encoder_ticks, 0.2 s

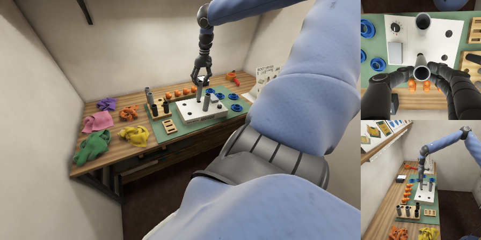R joints -4 122 -8 106 -69 27 47, 553 -726 234, 0 0 -100, 46 89 0, 28, tips 0 -26 176, 15 24 178, -15 25 178. Torso joints 610. Base. Head -46 44. Camera 110 -68 629, 50 -51 -70, -72 -70 0
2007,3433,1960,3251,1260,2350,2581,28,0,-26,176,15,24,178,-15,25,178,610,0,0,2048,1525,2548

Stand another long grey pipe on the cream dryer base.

2013,3427,1953,3247,1260,2355,2574,13,0,-9,169,15,9,173,-15,11,173,610,0,0,2048,1525,2548
